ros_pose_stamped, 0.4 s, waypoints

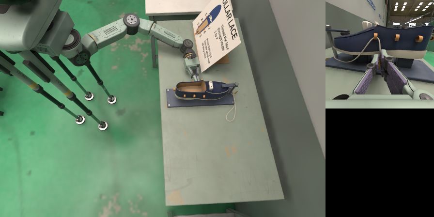R 894 47 65, 40 -92 -3, -92 -40 4, 4. Base. Camera 809 -526 1024, -7 35 -93, 98 21 0
pose: {position: {x: 0.8943, y: 0.0469, z: 0.0651}, orientation: {x: 0.609, y: -0.380, z: 0.574, w: 0.394}}
gripper: {position: 0.0041}
base: {forward: 0.0000, left: 0.0000, turn_left: 0.000}

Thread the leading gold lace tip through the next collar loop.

pose: {position: {x: 0.8715, y: 0.0459, z: 0.0679}, orientation: {x: 0.648, y: -0.269, z: 0.536, w: 0.470}}
gripper: {position: 0.0001}
base: {forward: 0.0004, left: -0.0002, turn_left: 0.000}
